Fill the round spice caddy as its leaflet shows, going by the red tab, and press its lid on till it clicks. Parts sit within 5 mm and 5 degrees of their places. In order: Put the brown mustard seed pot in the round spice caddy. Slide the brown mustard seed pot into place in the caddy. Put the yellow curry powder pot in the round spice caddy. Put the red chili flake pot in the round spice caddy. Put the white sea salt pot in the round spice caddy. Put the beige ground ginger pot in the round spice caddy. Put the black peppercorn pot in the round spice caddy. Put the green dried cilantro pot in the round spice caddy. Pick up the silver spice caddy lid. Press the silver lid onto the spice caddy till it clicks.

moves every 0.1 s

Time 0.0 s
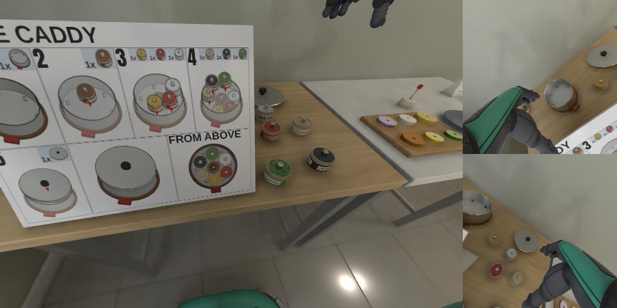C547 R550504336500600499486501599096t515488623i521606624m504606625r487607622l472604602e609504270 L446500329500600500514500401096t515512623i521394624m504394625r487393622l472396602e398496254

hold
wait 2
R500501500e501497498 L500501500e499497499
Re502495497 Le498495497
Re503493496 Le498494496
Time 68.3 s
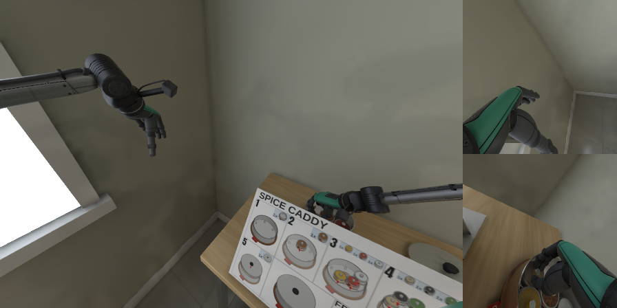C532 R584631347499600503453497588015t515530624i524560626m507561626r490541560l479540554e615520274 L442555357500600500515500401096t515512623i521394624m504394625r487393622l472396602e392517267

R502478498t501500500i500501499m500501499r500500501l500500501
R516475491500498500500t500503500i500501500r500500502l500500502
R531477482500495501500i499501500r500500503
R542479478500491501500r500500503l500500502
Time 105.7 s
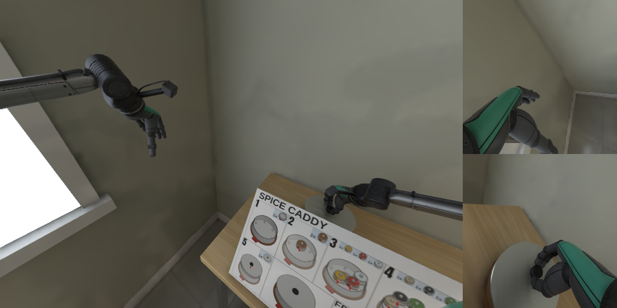C532 R597622349500600502516498599026t515527624i524568625m507569627r490543556l478542551e626539253 L442555357500600500515500401096t515512623i521394624m504394625r487393622l472396602e392517267

Rt500494500i500506500m500506499r500499501l500499501
Rt500494500m500505499r500500503l501498503
Ri500502500m500502499r500499504l501498505
hold
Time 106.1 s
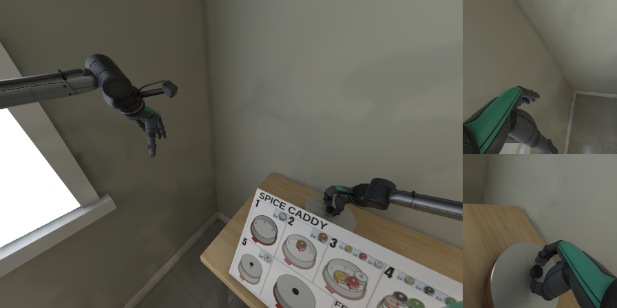C532 R597622349500600502516498599037t515521624i524573625m507574626r490542560l479539555e626539253 L442555357500600500515500401096t515512623i521394624m504394625r487393622l472396602e392517267

R500498500r500497504
R500489499r500498504l500500502
R501478496i500501500
R504470484r500500502l500500502
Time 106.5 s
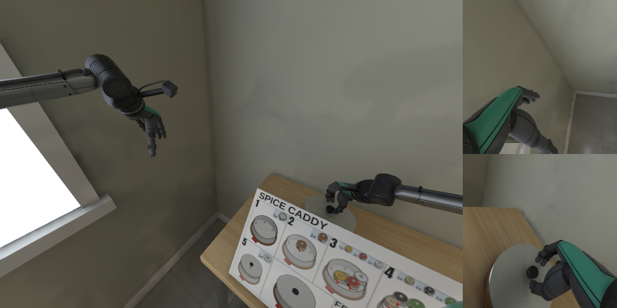C532 R598616348500600503516497599037t515521624i524573625m507573625r490540564l478539557e626535252 L442555357500600500515500401096t515512623i521394624m504394625r487393622l472396602e392517267

R507467471r500500502
R509466462l500500502
R509466459500499500500
R508471462
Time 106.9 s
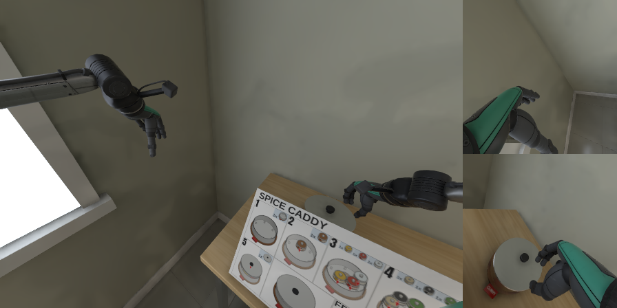C532 R601602332501600503515496599038t515521624i524573625m507573625r490540566l478539559e623512240 L442555357500600500515500401096t515512623i521394624m504394625r487393622l472396602e392517267

R507477467500499501500
R506483474500499501500
R504487481
R502493490
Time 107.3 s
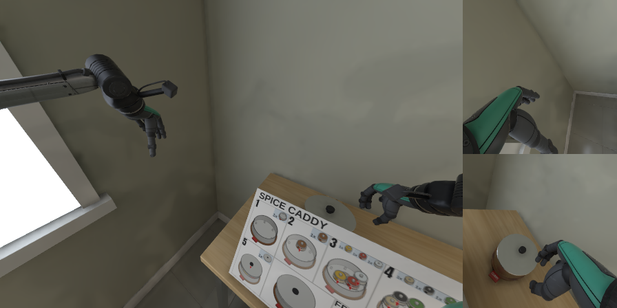C532 R604595322501600504514496599038t515521624i524573625m507573625r490540566l478539559e616499229 L442555357500600500515500401096t515512623i521394624m504394625r487393622l472396602e392517267

hold
hold
hold
hold
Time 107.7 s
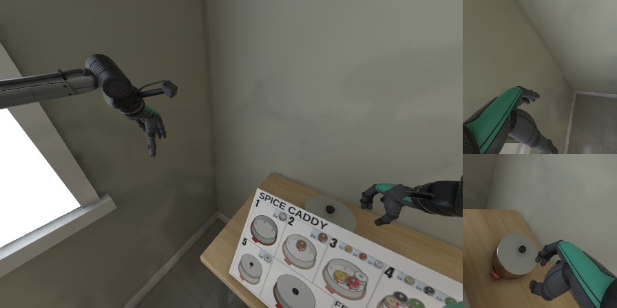C532 R604595322500600504514496599038t515521624i524573625m507573625r490540566l478539559e615498229 L442555357500600500515500401096t515512623i521394624m504394625r487393622l472396602e392517267

hold
hold
hold
hold
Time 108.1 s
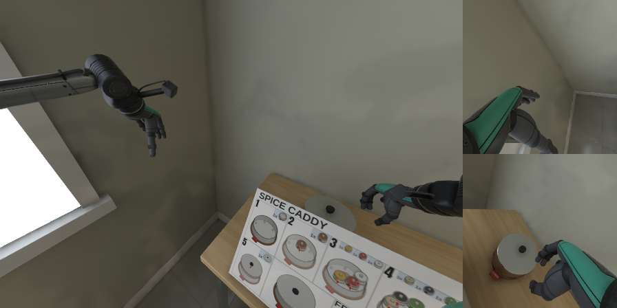C532 R604595322500600504514496599038t515521624i524573625m507573625r490540566l478539559e615498229 L442555357500600500515500401096t515512623i521394624m504394625r487393622l472396602e392517267

hold
hold
hold
hold
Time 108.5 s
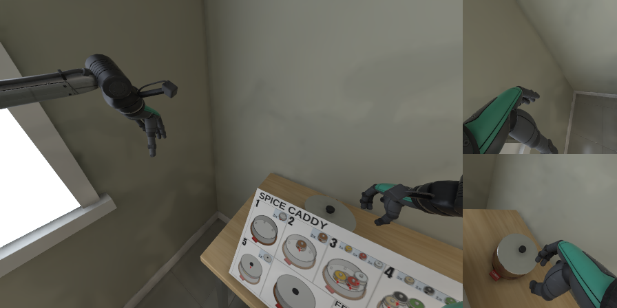C532 R604595322500600504514496599038t515521624i524573625m507573625r490540566l478539559e615498229 L442555357500600500515500401096t515512623i521394624m504394625r487393622l472396602e392517267

done
